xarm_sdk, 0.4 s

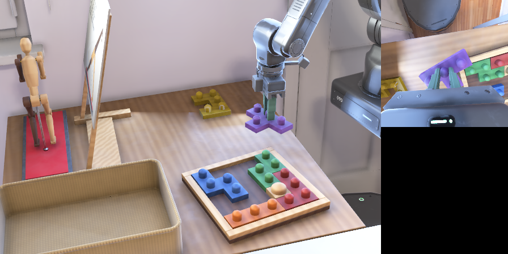R 446 -18 105, 0 0 -100, 22 98 0, 21. Camera 1135 1130 863, -32 -80 -51, -92 39 -5
arm.set_servo_cartesian([446.5, -17.6, 105.1, -179.9, 0.2, 167.3])
arm.set_gripper_position(160)

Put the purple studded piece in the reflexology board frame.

arm.set_servo_cartesian([481.2, 2.0, 111.9, -180.2, -0.1, 183.8])
arm.set_gripper_position(0)
